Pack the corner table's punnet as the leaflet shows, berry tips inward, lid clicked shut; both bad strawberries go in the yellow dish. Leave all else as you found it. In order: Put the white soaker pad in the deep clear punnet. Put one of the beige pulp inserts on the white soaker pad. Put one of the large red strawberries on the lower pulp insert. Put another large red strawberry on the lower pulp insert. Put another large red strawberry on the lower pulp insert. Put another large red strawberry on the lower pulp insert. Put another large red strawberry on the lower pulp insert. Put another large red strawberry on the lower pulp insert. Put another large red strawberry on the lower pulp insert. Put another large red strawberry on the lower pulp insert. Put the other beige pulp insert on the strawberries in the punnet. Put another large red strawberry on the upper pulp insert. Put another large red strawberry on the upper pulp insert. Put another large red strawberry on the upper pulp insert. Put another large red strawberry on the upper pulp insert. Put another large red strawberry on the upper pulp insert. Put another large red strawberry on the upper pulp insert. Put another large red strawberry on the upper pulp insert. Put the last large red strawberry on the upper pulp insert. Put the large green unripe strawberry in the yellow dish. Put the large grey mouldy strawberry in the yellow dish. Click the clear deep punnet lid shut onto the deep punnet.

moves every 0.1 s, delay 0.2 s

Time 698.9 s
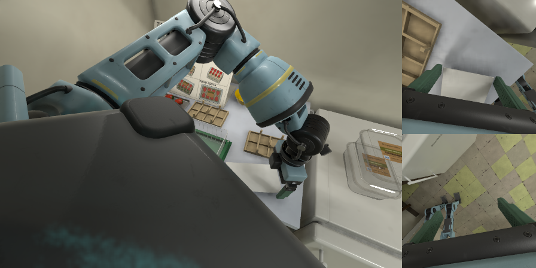C549 R604586193499600500560500420110e586518119 L557628309500600500492500400104e501532343 E553550

L500500500500500500496
hold
L500499500500500500496
hold
L500498500500500500496
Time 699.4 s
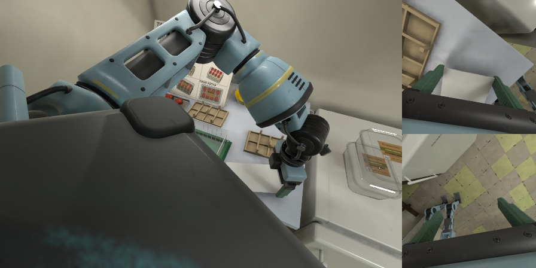C549 R604586193499600500560500420110e586518119 L557628309500600500492500400096e501532343 E553550

L500490500500500500505
L499478500
L497465502500501499500
L493456504499502498500
L484453509498503497500
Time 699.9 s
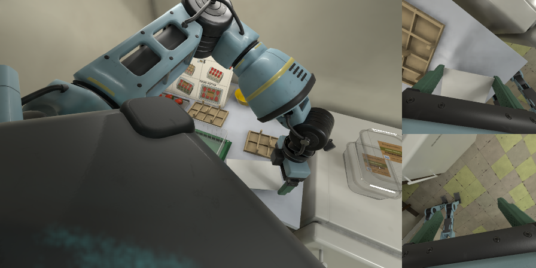C549 R604586193499600500560500420110e586518119 L556619310501600500491500400095e497527344 E553550

L475456514497505495500
L469461517497507493500e442484518
L464466520497508492500e435492515
L460475522497509491500e427505515
L458482524497509490500e421514511
